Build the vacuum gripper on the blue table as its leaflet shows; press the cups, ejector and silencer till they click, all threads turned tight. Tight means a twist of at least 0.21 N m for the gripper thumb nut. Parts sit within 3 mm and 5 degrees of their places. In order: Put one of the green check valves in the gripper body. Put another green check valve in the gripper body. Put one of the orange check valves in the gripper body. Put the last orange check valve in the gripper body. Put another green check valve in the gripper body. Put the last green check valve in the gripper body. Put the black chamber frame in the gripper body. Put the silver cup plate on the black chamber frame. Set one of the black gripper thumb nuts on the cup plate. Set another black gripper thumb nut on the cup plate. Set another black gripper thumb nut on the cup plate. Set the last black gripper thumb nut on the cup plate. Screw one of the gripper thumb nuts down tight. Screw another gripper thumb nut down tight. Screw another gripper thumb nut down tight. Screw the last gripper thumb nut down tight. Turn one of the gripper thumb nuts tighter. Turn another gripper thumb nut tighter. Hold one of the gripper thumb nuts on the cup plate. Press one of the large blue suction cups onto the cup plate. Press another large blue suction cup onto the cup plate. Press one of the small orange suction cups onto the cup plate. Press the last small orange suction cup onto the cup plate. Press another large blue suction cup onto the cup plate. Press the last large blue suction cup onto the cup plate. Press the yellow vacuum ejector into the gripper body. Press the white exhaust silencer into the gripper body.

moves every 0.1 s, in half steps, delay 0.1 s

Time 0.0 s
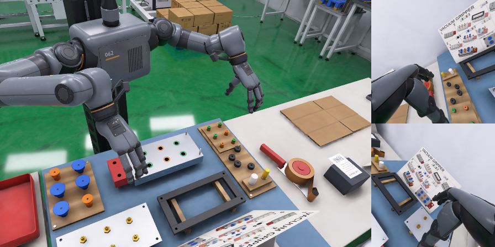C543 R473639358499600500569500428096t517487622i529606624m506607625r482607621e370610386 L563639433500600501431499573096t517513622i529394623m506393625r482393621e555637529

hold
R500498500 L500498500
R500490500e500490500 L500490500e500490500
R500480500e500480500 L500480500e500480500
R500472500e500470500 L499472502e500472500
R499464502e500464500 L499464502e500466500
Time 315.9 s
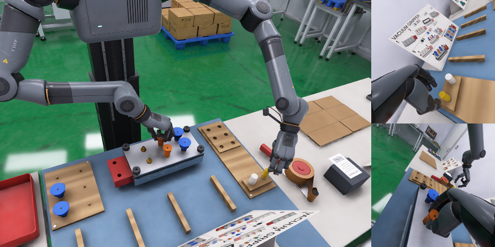C543 R492675414505600500599495512016t517529623i525562624m506563624r487542557e379617402 L596678392500600501522499597030t517476624i526430625m506430624r487460567e571579478

R500502500
R498494500
R498494500
L498498500
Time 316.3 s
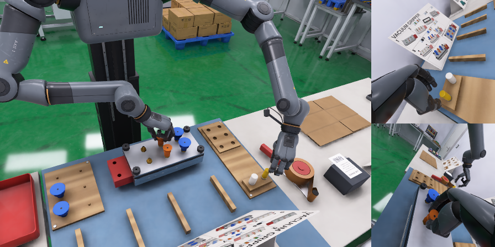C543 R492675414503600500599497512016t517529623i525562624m506563624r487542557e378617402 L597678392500600501522499598030t517476624i526430625m506430624r487460567e571579478

hold
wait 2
Rt503523492i499489496m500488495
Rt500501500i500499500m500499500 L498498501
Rt500499500i500501500m500501500
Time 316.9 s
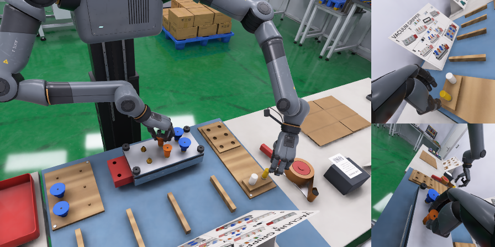C543 R492675414503600500599497512017t517529623i525562624m506563624r487542557e378616402 L597678392500600501522499598030t517476624i526430625m506430624r487460567e571579478

Rt500499500i500501500m500501500
Rt500499499i500502499m500502499 L500500500
Rt500498499i500502499m500502499
Rt500492500i501509500m500508499r500499504
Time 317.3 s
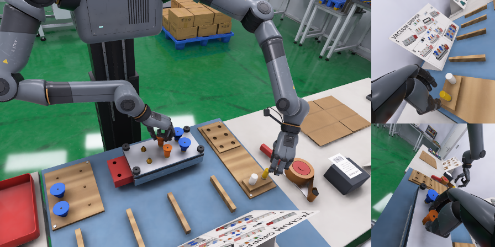C543 R492674414504600500599496512023t517526623i525565624m506566625r487542557e378616402 L597678392500600501522499598030t517476624i526430625m506430624r487460567e571579478

Rt500490501i501512501m500511500r500499505
Rt500493501i501509501m500508501r500499505
Rr500499506
hold
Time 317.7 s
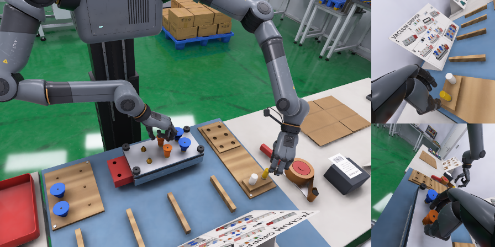C543 R492674414503600500599497512042t517518623i526576625m506576625r487541562e378616402 L597678392500600501522499597030t517476624i526430625m506430624r487460567e571579478

Rr500500504
hold
Rr500500501
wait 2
R500482500
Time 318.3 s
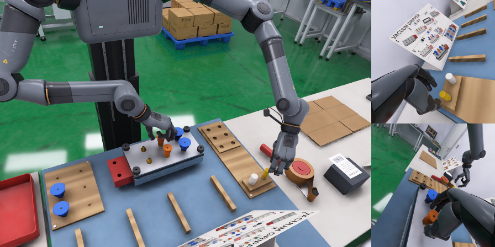C543 R492674414503600500599497512042t516517624i526576625m506576625r487540567e378616402 L597678392500600501522499597030t517476624i526430625m506430624r487460567e571579478

R498468500
R493464496
R482470488t500497500i500503500m500503500
R454480469t500492500i501508500m500508500
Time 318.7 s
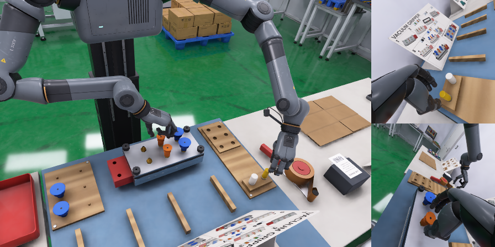C543 R491668413503600500599497512042t517517624i526576625m506576625r487540567e376614400 L597678392500600501522499598030t517476624i526430625m506430624r487460567e571579478

R425490452i501508500m500508500e429438479
R401498440
R393500432500500502500
R389502431
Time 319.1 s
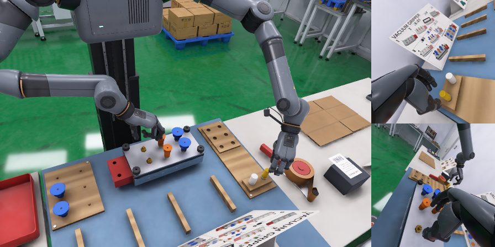C543 R474666402503600500599497512057t516510624i527584625m506584625r487540567e359598397 L597678392500600501522499598030t517476624i526430625m506430624r487460567e571579478

R391502432
R391502430501500502500
R393500430
R396502433
